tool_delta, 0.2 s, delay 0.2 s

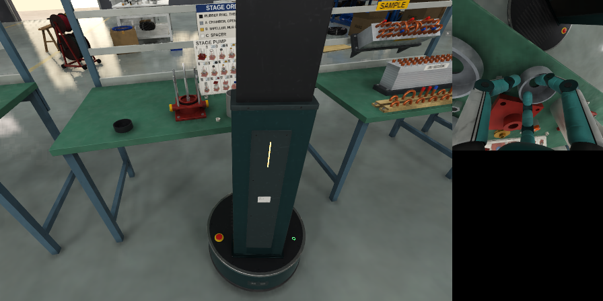R 234 517 994, -27 96 -7, -93 -28 -24, 30, tips 0 -23 152, 20 12 152, -20 12 152. Base. Camera 1328, -2 62 79, 100 3 0

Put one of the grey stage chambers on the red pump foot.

R500499504500500500498t500499500i498499500m502499500 B500500500
